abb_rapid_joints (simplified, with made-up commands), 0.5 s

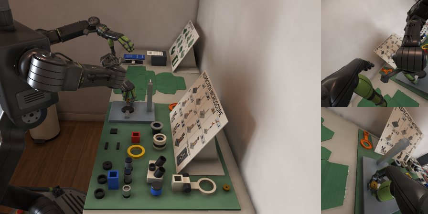R joints 67 -9 -87 51 42 -107 134, 529 -3 57, 1 0 -100, 26 -97 0, 14, tips 12 38 123, 26 64 126, 6 69 125, -11 43 56, -22 41 51. L joints 62 35 -46 67 114 -65 -62, 601 128 255, 13 -49 -86, -23 83 -50, 96, tips 15 12 123, 21 -106 124, 4 -106 125, -13 -107 122, -28 -104 102. Torso joints 434. Base. Camera -244 -915 778, 63 55 -54, 69 -73 6
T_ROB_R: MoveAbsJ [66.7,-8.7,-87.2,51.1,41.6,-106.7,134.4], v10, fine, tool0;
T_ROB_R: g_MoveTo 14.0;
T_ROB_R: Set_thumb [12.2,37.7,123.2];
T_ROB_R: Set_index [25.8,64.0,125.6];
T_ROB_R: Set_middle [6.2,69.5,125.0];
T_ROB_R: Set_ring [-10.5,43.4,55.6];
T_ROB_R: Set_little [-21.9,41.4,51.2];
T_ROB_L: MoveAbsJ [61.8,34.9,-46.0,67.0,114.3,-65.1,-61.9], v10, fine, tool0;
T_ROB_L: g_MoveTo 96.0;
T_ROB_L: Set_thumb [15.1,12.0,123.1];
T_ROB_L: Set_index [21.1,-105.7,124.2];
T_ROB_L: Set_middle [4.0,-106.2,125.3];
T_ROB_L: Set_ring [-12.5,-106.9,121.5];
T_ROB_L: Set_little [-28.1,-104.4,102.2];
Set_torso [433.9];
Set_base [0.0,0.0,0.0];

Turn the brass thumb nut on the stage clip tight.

T_ROB_R: MoveAbsJ [66.6,-9.0,-86.7,50.4,41.8,-107.1,135.2], v10, fine, tool0;
T_ROB_R: g_MoveTo 0.2;
T_ROB_R: Set_thumb [26.4,66.6,109.3];
T_ROB_R: Set_index [20.9,45.0,118.6];
T_ROB_R: Set_middle [5.1,53.3,118.4];
T_ROB_R: Set_ring [-10.7,43.7,55.2];
T_ROB_R: Set_little [-21.4,41.3,51.3];
T_ROB_L: MoveAbsJ [61.7,35.0,-46.0,67.2,114.3,-65.0,-61.8], v10, fine, tool0;
